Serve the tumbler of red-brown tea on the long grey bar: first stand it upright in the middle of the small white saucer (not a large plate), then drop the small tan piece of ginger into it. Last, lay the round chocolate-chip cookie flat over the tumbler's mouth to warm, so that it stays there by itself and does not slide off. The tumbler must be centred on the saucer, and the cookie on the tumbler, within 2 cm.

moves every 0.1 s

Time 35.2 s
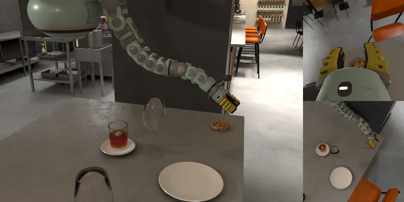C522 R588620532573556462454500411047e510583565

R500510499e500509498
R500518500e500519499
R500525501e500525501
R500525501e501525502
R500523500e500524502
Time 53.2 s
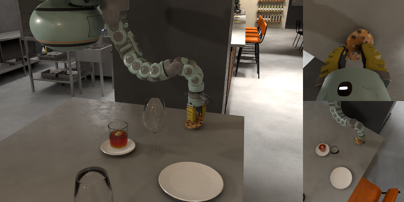C522 R549634541507600506423510437033e506586548

R495503497
R495503497500501500490
R497503499
R496503499
R496503499501500500500
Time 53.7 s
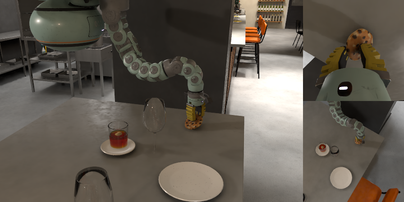C522 R548633540507600505423509437028e505586548

R496503499
R496503499501500500494
R497504499
hold
hold
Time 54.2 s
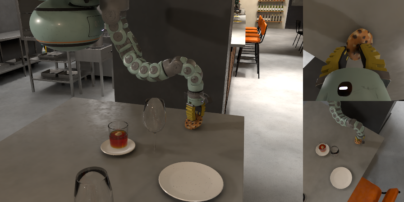C522 R548633540507600506423510437027e505586548

R498501500500500500500
R497501499500501501490
R496500499
R496500499500500500500e496497496
R496501498500500500500e496496495
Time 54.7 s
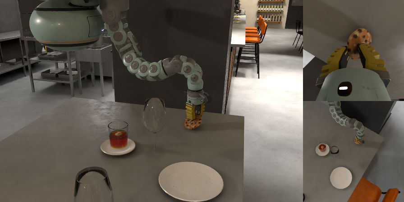C522 R547632539507600505422508437022e505585547

R496500498499500502500e497495497
R496500498e500497499
R497500499499500502500e499496499
R497500499499500501507
R498501500
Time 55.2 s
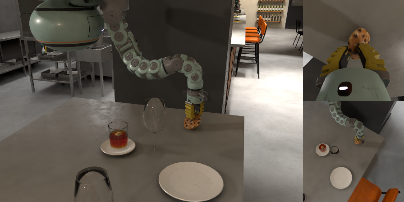C522 R546631539504600503422505437020e505582546

hold
hold
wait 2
R499499499500500500490
R498498498
R498497497500500501500
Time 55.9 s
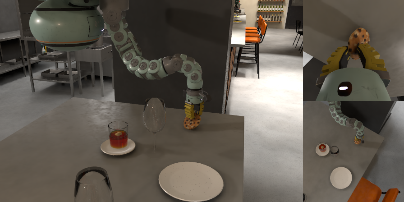C522 R546630538504600503422505437019e504582546

R498497498499500502500e500493498
R498498498498500502500e501493500
R498499499499500502500e501494499
R497498498499500502500e501496499
R496498497
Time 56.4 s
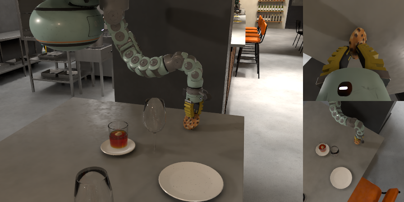C522 R545629537501600501422501437014e505579545

R496498497499500501500
R495497497
R494497496
R493497494500500500506
R494498494
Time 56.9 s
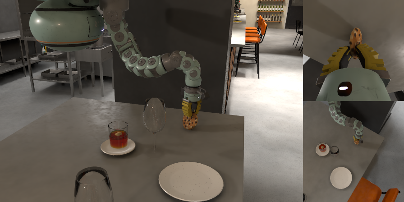C522 R542627535499600500422500437011e502579543

R494498494
R493500494
R494501495
R495503496
hold
